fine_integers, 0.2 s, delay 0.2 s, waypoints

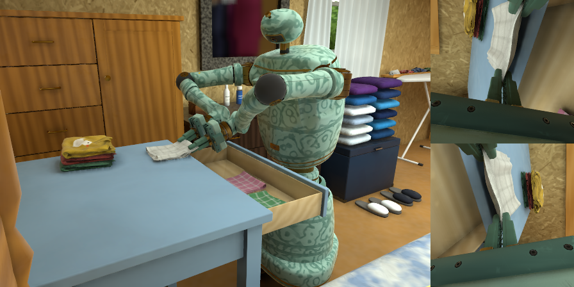R 557 -92 844, 92 10 -37, 38 -1 93, 4. L 561 9 844, 92 -11 -37, -37 1 -93, 4. Base. Camera 1048 1002 1204, -48 -82 -30, -86 51 -1
55711,-9207,84438,14599,15552,10984,408,56109,895,84353,-14387,15690,-10938,434,0,0,0

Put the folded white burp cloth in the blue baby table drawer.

55999,-9158,88247,16133,16877,9832,0,56347,886,88026,-15942,16982,-9679,405,-2,-37,1
